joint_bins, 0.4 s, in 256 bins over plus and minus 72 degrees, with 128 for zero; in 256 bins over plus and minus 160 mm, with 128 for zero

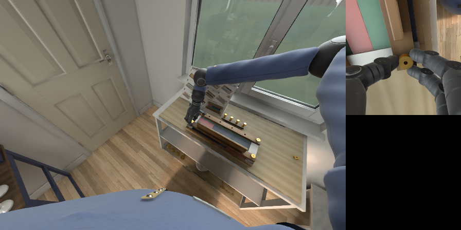R joints 97 20 -114 108 -67 -1 35, 675 -6 830, 0 1 -100, -78 63 1, 14, tips 0 -18 176, 15 19 178, -15 17 177. Torso joints 702. Base. Camera 133 14 1514, 63 15 -76, 23 -97 0

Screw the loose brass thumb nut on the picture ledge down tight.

124 130 134 128 122 125 194 0 128 124 129 128 131 129 128 130 129 128 128 128 128
